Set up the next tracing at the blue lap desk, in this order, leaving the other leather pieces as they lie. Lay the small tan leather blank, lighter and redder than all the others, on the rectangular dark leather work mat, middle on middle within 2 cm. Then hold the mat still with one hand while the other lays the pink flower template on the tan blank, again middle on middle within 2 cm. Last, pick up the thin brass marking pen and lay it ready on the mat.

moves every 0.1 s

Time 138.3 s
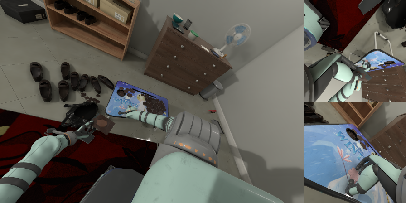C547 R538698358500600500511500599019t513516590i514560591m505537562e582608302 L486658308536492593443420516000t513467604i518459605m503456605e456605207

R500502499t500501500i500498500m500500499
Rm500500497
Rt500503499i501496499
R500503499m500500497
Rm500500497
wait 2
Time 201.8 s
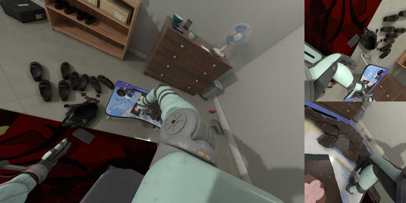C547 R579696362500600499598500520013t514520591i514557592m505536562e558584333 L468648276535501594500400501049t513492605i518430605m503430606e423566209

R500508500t500503500
R500505500t500501499i501496499
Rt500499500i500499500
Rt500501499i500498499
Rt500501500i499501500
Ri500499501
Rt500504500i500496501
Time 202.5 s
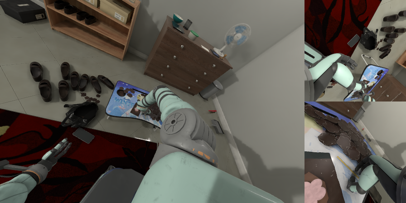C547 R579698362500600500598500520010t514523590i515555591m505536562e558587331 L468648276535501594500400501049t513492605i518430605m503430606e423566209

Rt500504500
R500502500t500504500i500496500
Rt500503500i500495500
hold
Rt500502500i500496500
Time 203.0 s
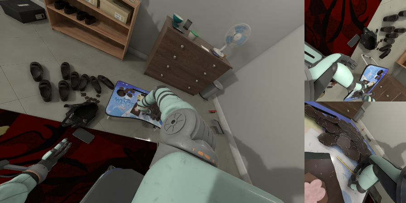C547 R579698362500600500598500520002t514528590i515549591m505536562e558587331 L468648276535501594500400501049t513492605i518430605m503430606e423566209

Rt500502500i500496501
Rt500503500i500496501
Rt500504500i500496500
R499503500t500504500i500496500
Rt500504500
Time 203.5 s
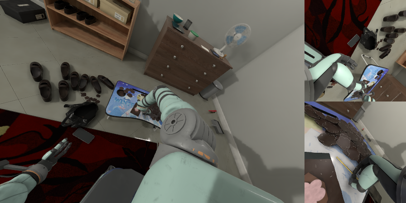C547 R579698362500600500598500520000t514532590i516544591m505536562e558587331 L468648276535501594500400501049t513492605i518430605m503430606e423566209

Rt500499500i500500501
Rt501501499i501498499m500500499
Rt501504497i501496497m500500498
Rt501503498i501497498m500500497
R500502500i500497499
